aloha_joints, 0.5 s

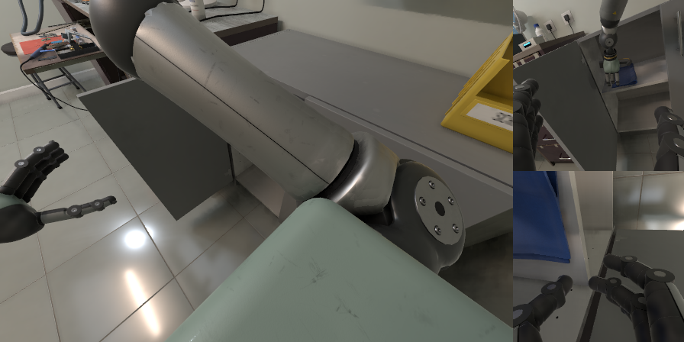R joints 119 -20 132 100 38 11 97, 600 -410 535, 22 -23 -95, 0 97 -24, 18, tips 0 -39 145, 23 15 147, 0 -4 141, -23 15 147. L joints 32 46 -20 117 -49 19 128, 527 51 727, 22 -97 -8, -89 -16 -43, 126, tips 0 76 145, 23 -74 147, 0 -74 147, -23 -74 147. Torso joints 311. Camera 109 -52 1032, 45 -44 -78, -69 -72 0
[0.558, 0.798, -0.347, 2.038, -0.857, 0.329, 2.228, 1.00, 0.000, 0.076, 0.145, 0.023, -0.074, 0.147, 0.000, -0.074, 0.147, -0.023, -0.074, 0.147, 2.069, -0.346, 2.311, 1.739, 0.662, 0.193, 1.696, 0.14, 0.000, -0.039, 0.145, 0.023, 0.015, 0.147, 0.000, -0.004, 0.141, -0.023, 0.015, 0.147, 0.311]

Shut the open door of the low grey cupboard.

[0.599, 0.783, -0.409, 1.971, -0.862, 0.309, 2.101, 0.95, 0.000, 0.069, 0.145, 0.023, -0.067, 0.147, 0.000, -0.067, 0.147, -0.023, -0.067, 0.147, 2.136, -0.323, 2.331, 1.761, 0.697, 0.213, 1.676, 0.14, 0.000, -0.039, 0.145, 0.023, 0.015, 0.147, 0.000, -0.004, 0.140, -0.023, 0.015, 0.147, 0.311]
